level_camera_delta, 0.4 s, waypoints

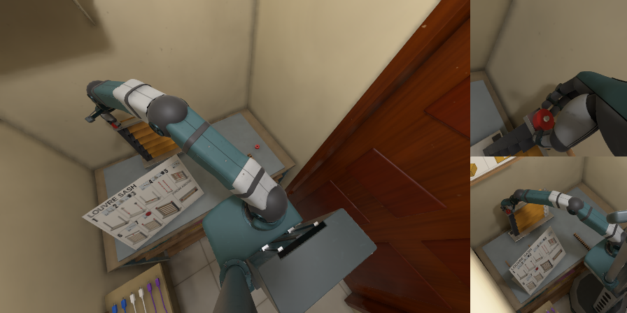R -559 551 504, -2 100 -3, -82 0 57, 34, tips 12 23 124, 22 73 126, 4 71 125. Base. Camera 1695, 0 86 51, 100 0 0

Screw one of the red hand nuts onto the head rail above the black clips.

R500501497545439484485t504508501i499490500m500491500 B500500500
